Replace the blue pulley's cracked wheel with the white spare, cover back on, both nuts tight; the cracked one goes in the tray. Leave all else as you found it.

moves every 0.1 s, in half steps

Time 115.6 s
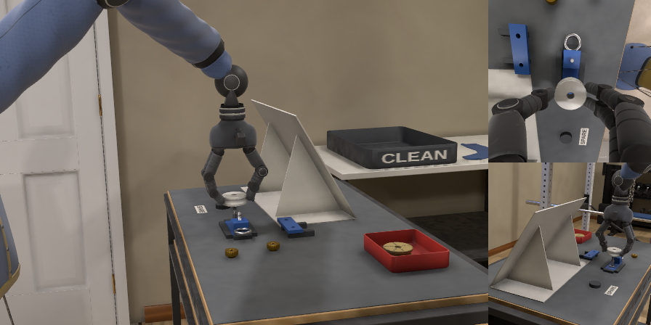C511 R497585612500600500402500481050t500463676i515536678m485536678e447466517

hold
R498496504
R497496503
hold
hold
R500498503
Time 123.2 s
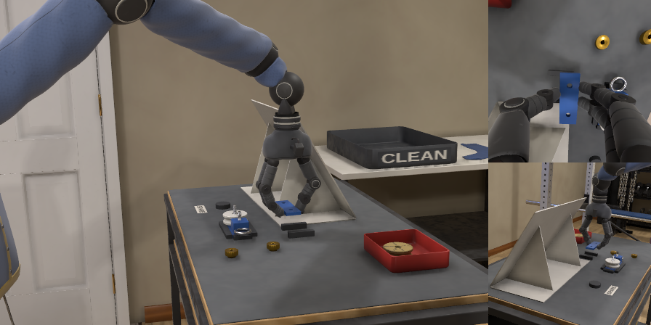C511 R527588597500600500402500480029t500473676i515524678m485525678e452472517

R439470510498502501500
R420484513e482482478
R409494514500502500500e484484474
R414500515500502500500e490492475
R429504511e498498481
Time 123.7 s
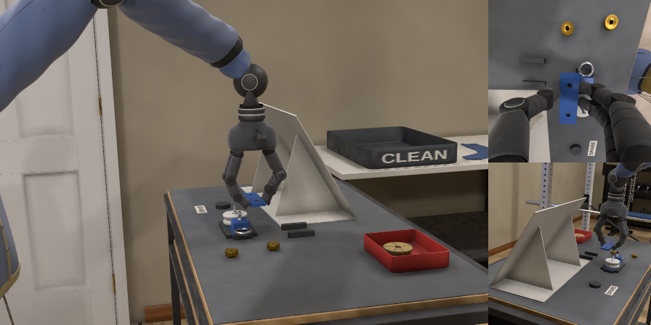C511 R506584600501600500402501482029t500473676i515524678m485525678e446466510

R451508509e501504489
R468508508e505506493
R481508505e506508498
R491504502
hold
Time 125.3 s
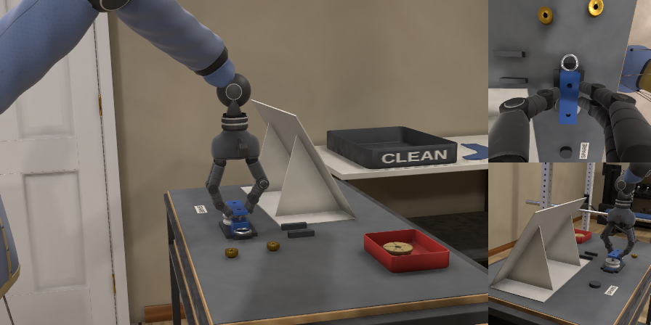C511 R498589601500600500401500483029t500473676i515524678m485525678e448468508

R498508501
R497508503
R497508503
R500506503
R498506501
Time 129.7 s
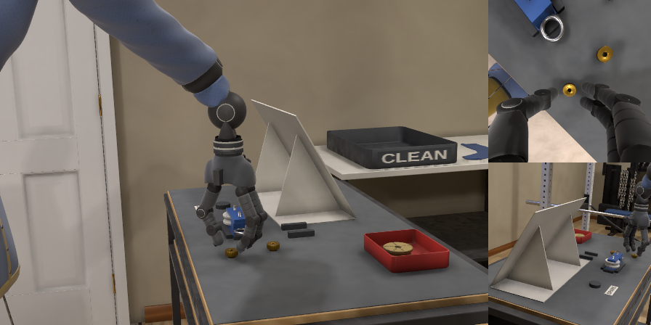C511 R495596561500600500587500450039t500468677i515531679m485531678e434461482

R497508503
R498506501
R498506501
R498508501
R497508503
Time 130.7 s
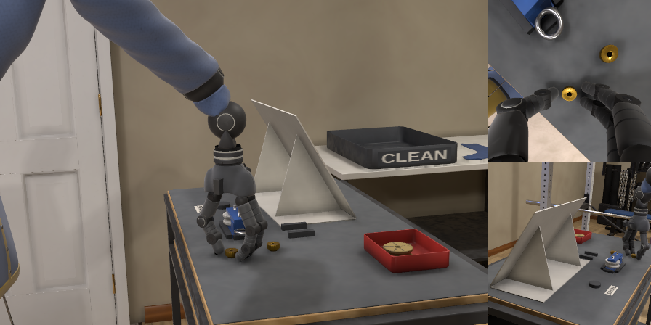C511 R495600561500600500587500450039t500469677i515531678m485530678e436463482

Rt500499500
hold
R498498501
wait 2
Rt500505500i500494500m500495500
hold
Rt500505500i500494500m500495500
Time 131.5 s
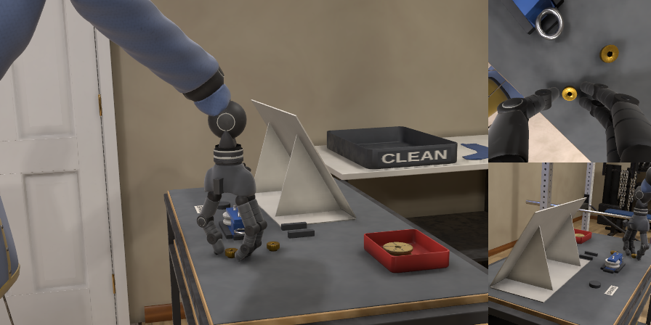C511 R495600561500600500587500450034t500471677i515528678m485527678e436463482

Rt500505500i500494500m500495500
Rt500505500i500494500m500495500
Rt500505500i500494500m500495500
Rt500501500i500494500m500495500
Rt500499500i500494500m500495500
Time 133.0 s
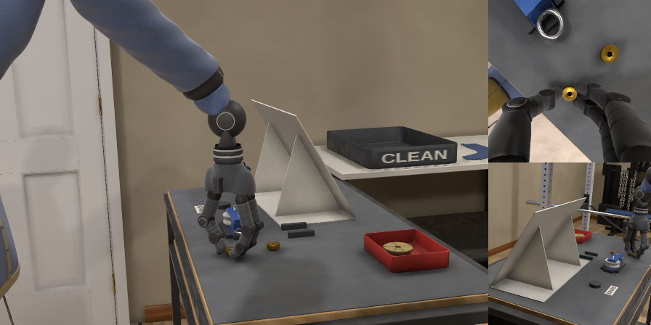C511 R495600561500600500587500450018t500476676i515517678m485516678e436463482

R500462503500498500500
R498446504500496500500
R498440510500494500500
R498442520500492500500
R500450538500492500500
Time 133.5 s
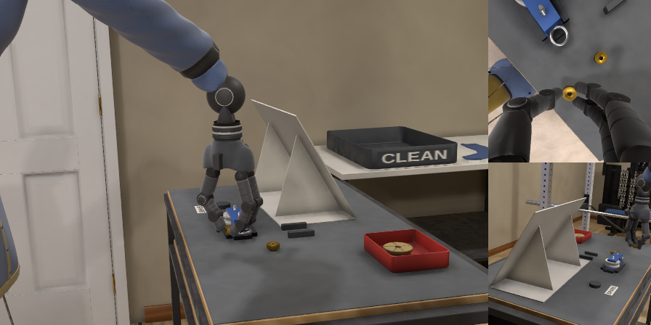C511 R495587563500600500589500454017t500477677i515517678m485516678e430457482

R498468555498492501500
R499484570498492501500e512492557
R498492581500492500500e517496563
R498496584500492500500
R498498584500492500500
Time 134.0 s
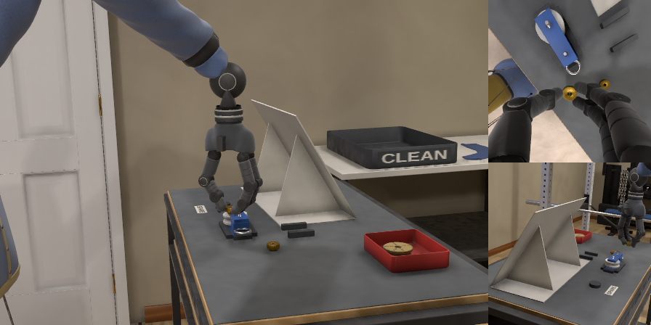C511 R496582582500600499592500461017t500477677i515517678m485516678e433454498

R498498584502492499500t500505498i500495498
R498498584502492499500
R498496581502492499500
R498498571500492500500
R497498557500494500500
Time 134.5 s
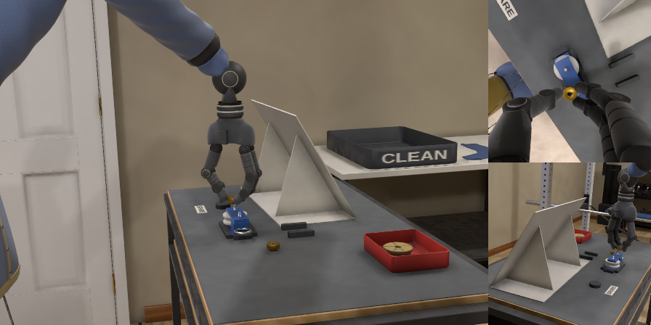C511 R496582603500600499595500468017t500477676i515517678m485516678e437456515

R496498537502496499500
R498496520
hold
R498498504
hold
hold
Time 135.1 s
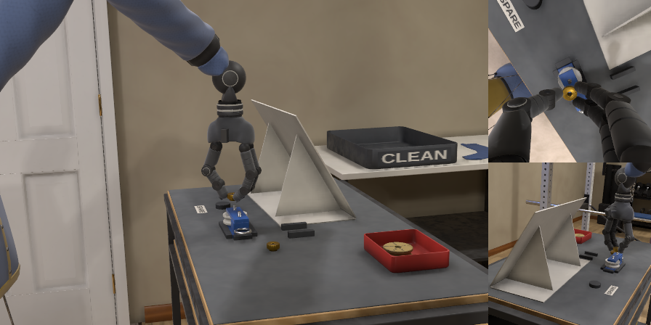C511 R496582609500600500595500470017t500477676i515517678m485516678e438456519

R498498504
R499502506
R499504508
R499504508
R499502508
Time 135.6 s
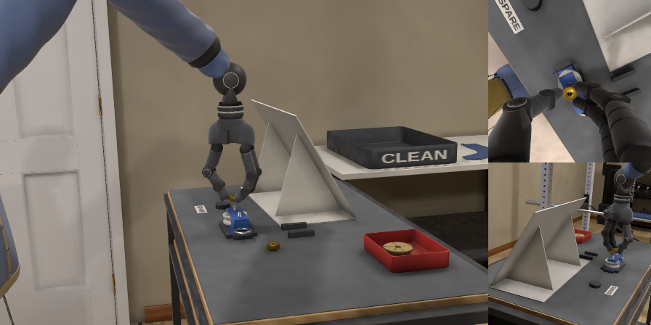C511 R496584610500600500595500470017t500477676i515517678m485516678e439457520

R499502508
R499504508
R499504508
R498504507
R498504504
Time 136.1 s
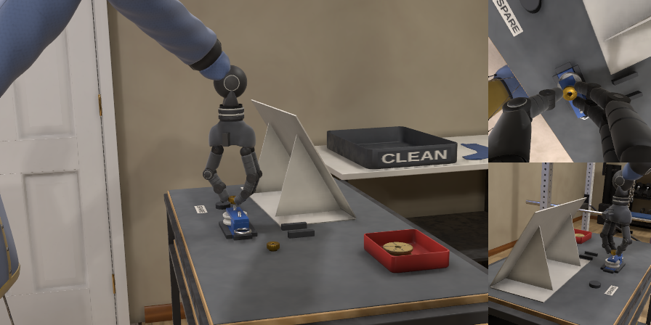C511 R496585611500600500595500470017t500477676i515517678m485516678e440458521

R500506503
R498506501
R498506501
R497504503
R497504503
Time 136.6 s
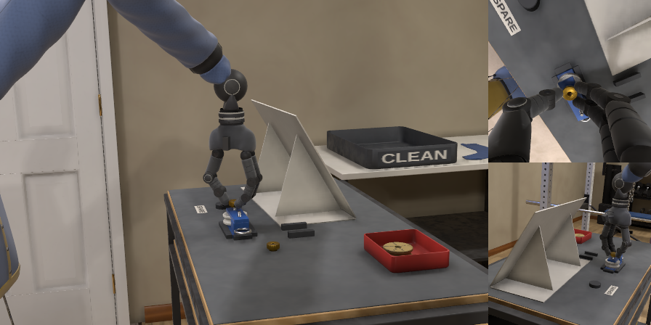C511 R496587612500600500595500470017t500477676i515517678m485516678e441459521

R498504501
hold
hold
R497498503500510500500
R497498503500522500500
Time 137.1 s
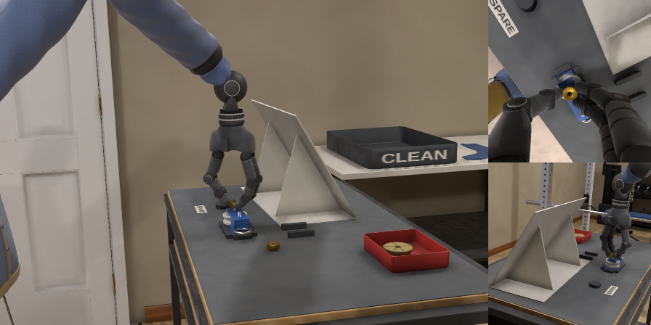C511 R496588612500600500594500465017t500477676i515517678m485516678e441460521

R497498503500538500500
R497498503500554500500e515518496
R497500503498576501500
R497498503497594500500t500506498i500493498m500496499
R498498504499602498500t500507498i500492498
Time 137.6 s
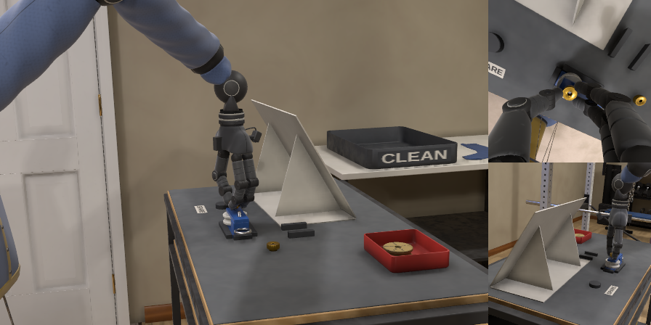C511 R496588612500600500551500414017t500477676i515517678m485516678e446465518

R498500504499602498500
R498498501500600500500
R498498501500598500500m500496498e525532490
R497500503499598498500
R498498504499598498500
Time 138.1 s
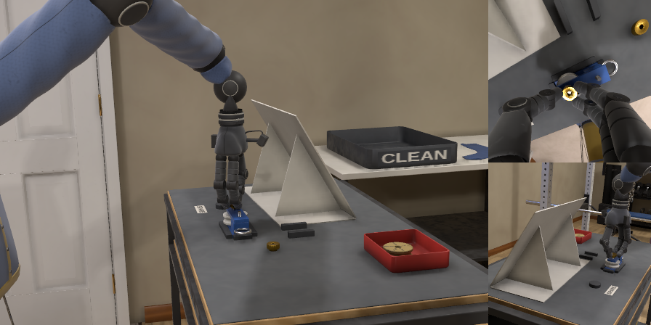C511 R496588612501600500460500408016t500477676i515517678m485515677e453474514

R498500504500598500500
R498500501498596501500e522532495
R498498501498598501500
R498498504499598498500
R498500501499598498500e519530495
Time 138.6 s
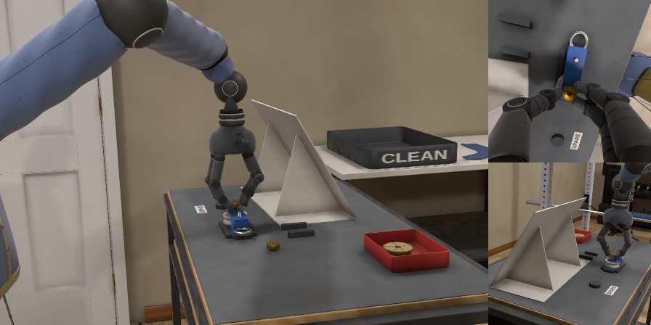C511 R497588612500600500403500477016t500477676i515516678m485515677e458482511

R498498501500596500500
R497498503500598500500
R498500501498594501500e514526499
R498498501498588501500
R497498503499588498500e498498504
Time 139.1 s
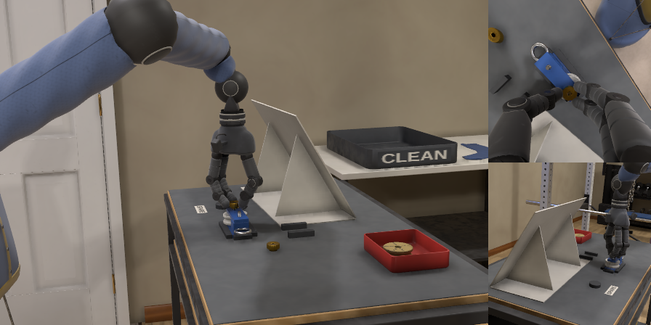C511 R497588612500600500421500561016t500477676i515516678m485515677e462489510

R498500501499586498500e495490504
R496498501500584500500i500493497m500498499
R498498501500586500500e509516498
R498500501500586500500e495494504
R496498501500586500500e497494503
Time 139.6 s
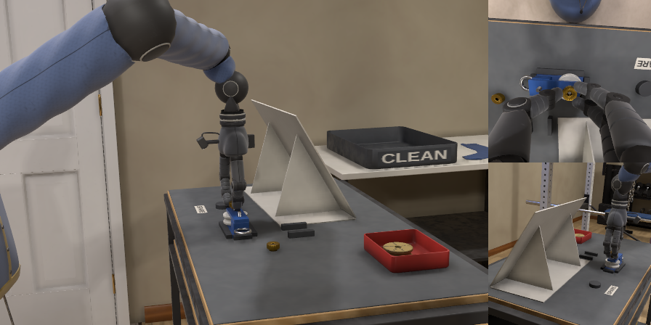C511 R497588612500600500489500599016t500477676i515516678m485516677e461487510

R496498501499586498500
R498500501500586500500e507512499
R498500501500586500500e495492504
R496498501500586500500
R496498501500586500500e509516498
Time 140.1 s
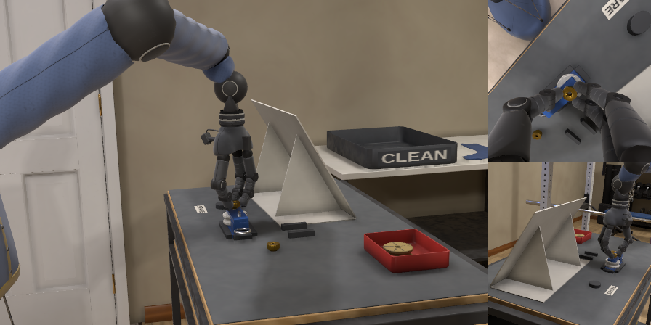C511 R496588611500600500565500576016t500477676i515517678m485516677e461488509

R498498501500588500500
R497498503499584498500e508514501
R497498503499556498500e500500503
R497498503500522500500
Rt500506498m500498500
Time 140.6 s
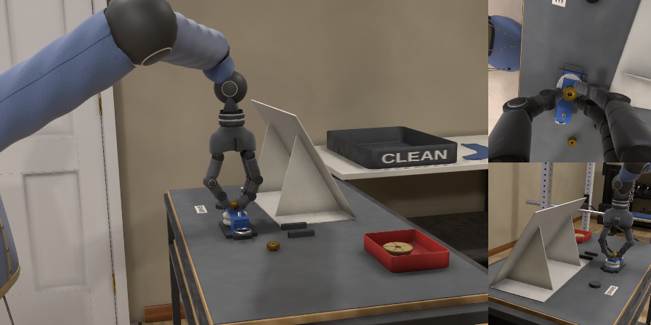C511 R496588611500600500594500535017t500477676i515517678m485516677e462489509

Rm500497500
Ri500493498
Rt500503499i500497499m500499499e498494504
R497498503500498500500t500499500i500501500m500501499e492484506
R498498504500488500500t500498500i500502500m500502500e486474508
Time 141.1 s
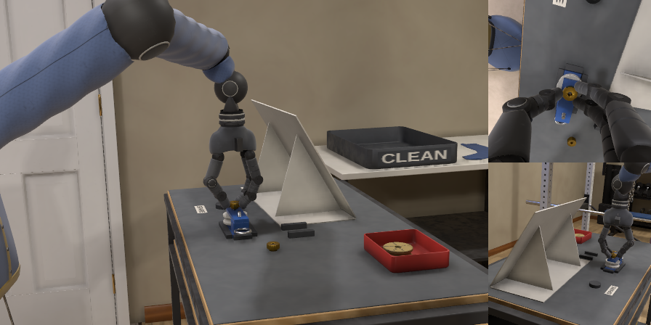C511 R496588611500600500593500536018t500476676i515518678m485517677e461487510

R498498504500474500500t500497500i500503500m500503500e495490507
R497498503500448500500t500496500i500503500m500504500
R498500501500420500500
R498498501500404500500t500501500i500503500m500503500e488478507
R497498503500402500500t500501500i500504500m500503501
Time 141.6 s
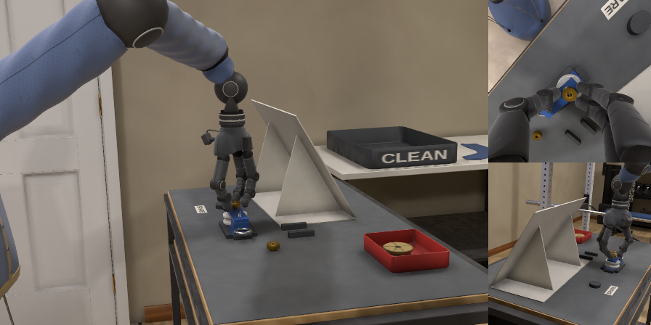C511 R496589612500600500551500586026t500473677i515522678m485521677e458482511

R498496501500402500500m500503501e485476510
R498496501500400500500m500503501
R498498501500400500500e482474509
R498498501500402500500
R498498501501400502500e480472513
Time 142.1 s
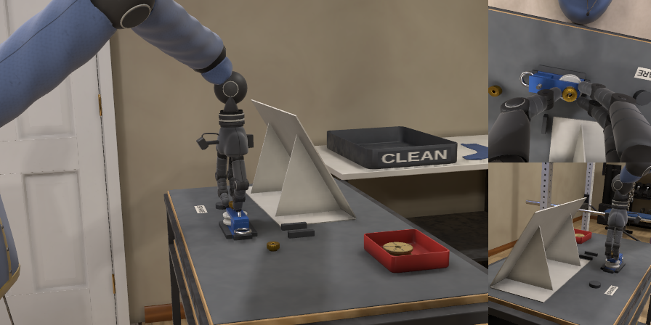C511 R496589612500600500461500592028t500474676i515525678m485524678e453474514

R498498501501402502500
R498496501500402500500
R497496503500400500500e478470518
R497498503500400500500
R498498501502402499500e475470517
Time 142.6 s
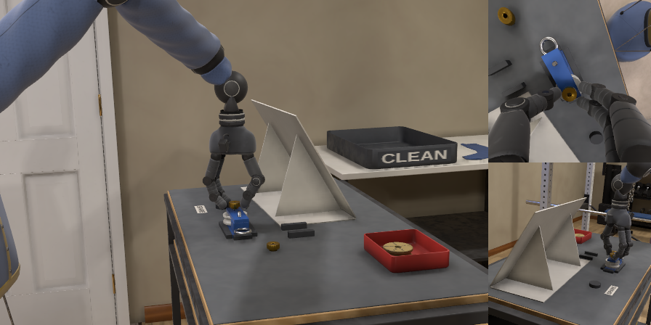C511 R496589612500600499403500523028t500474676i515525678m485524678e447466518

R498498501503402500500
R498496501501398502500
R498498501500398500500e473472527
R498498501500396500500
R497496503502396499500
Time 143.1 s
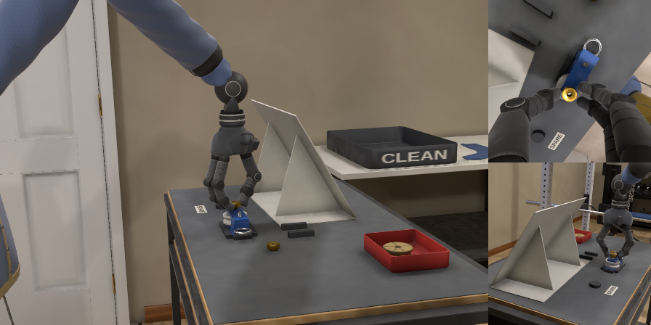C511 R496589612500600499426500433028t500474676i515525678m485524678e439457525

R498496501503398500500e470474527
R498498501501396502500
R498498501500396500500
R498498501500396500500
R498496501502396499500e469476535
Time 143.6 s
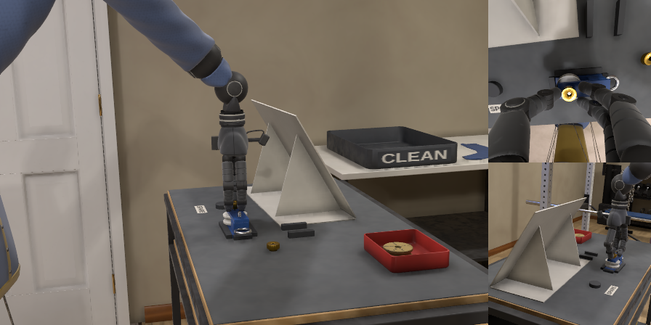C511 R496589612500600499516499401028t500474676i515525678m485524678e429450533

R498498501503396500500
R498496501501396502500
R498498501500398500500
R498498501500398500500e468486543
R498498501500406500500
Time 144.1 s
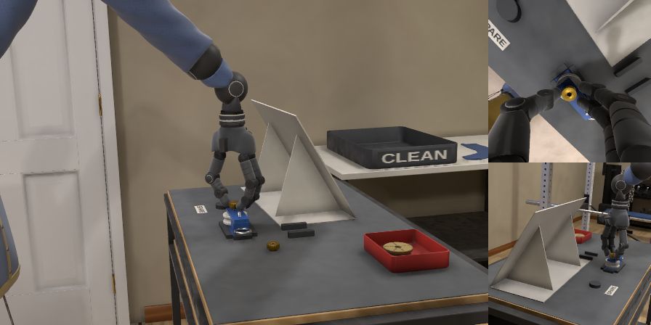C511 R497589612500600499591500458028t500474677i515525678m485524678e420444544

R498496501500444500500
hold
hold
hold
R497498503i500494500m500495500
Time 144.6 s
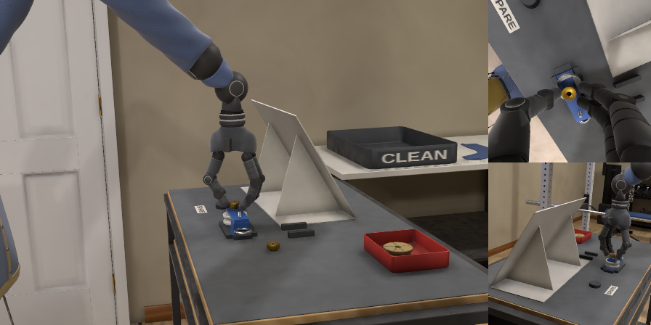C511 R497588612500600500596500473028t500473677i515525678m485524678e418443547

Re514506489
Rm500495500
Ri500494500m500495500
Ri500494500m500495500
R498498504500502500500i500494500m500495500
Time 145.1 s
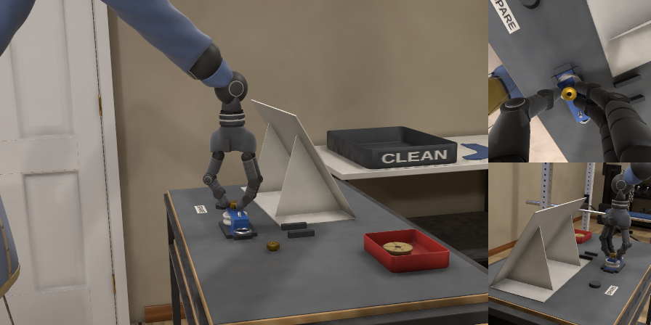C511 R497588612500600500596500472021t500473677i515517679m485517678e419443545

R497498503500504500500i500500499m500494500
R497498503500506500500t500501500i500497499m500499500
R497498503500510500500t500504499i500495498m500497498
R497498503500522500500t500507498i500492498m500495497
R497498503500556500500i500493498
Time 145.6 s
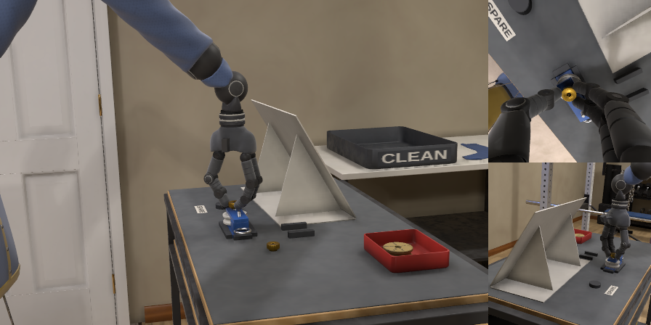C511 R496588612500600500590500457017t500475676i515515678m485516678e420444544

R497498503500590500500
R497498503499604498500t500506498m500494498
R497498503499608498500t500507498i500494498m500493498e538526467
R497498503499608498500
R497498503500608500500i500493497
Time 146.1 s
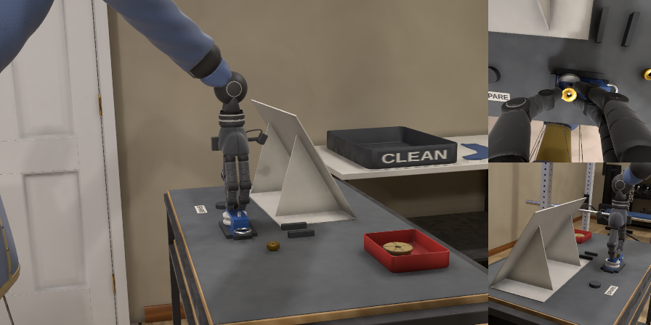C511 R496589612500600500515500401017t500476676i515515678m485516678e429449533

R498498504500606500500e540530470
R498498504500604500500
R498498504497602500500
R497498503497602500500
R497498503499604498500e534534478
